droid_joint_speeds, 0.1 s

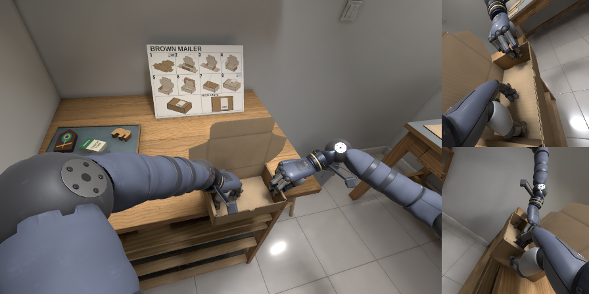R joints 53 43 -55 82 116 -67 -70, 538 -134 872, 0 35 -93, 0 93 35, 5, tips 16 38 122, 23 58 124, 6 58 124, -11 43 56, -22 42 51. L joints 109 17 -141 89 -30 14 135, 558 31 848, 0 0 -100, -39 92 0, 52, tips 15 -13 124, 23 -79 126, 6 -80 125, -9 -40 66, -22 -39 60. Torso joints 654. Base. Camera 236 213 1437, 66 -28 -70, -28 -95 11

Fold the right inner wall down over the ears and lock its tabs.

[0.32, -0.05, -0.31, 0.22, -0.59, -0.03, 0.57, 0.93, 0.000, -0.018, 0.004, 0.003, 0.019, 0.000, 0.002, 0.017, 0.002, 0.000, 0.000, 0.000, 0.000, 0.000, 0.000, 0.00, -0.01, 0.00, 0.00, 0.00, 0.00, 0.00, 0.43, 0.000, 0.000, 0.000, 0.000, 0.000, 0.000, 0.000, 0.000, 0.000, 0.000, 0.000, 0.000, 0.000, 0.000, 0.000, 0.000, 0.000, 0.000, 0.00]
